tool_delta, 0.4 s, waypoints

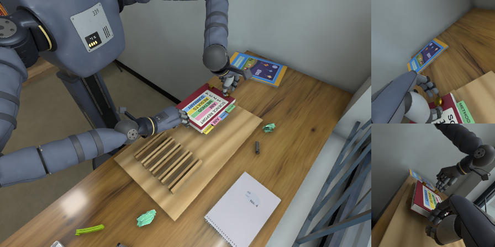R -41 584 469, 40 87 30, 69 -50 52, 8, tips 15 35 124, 21 58 125, 4 58 125, -12 59 122, -28 61 109. L 153 539 590, 0 100 0, -62 0 -79, 27, tips 15 -25 124, 24 -67 125, 6 -68 125, -10 -40 66, -22 -39 59. Camera 630, -2 78 62, 100 3 0

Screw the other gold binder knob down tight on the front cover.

R500500500500500500499t500500500i500500500m500500500l500500500 L499498519500500500501t500500500m500500499r500500500l500500499
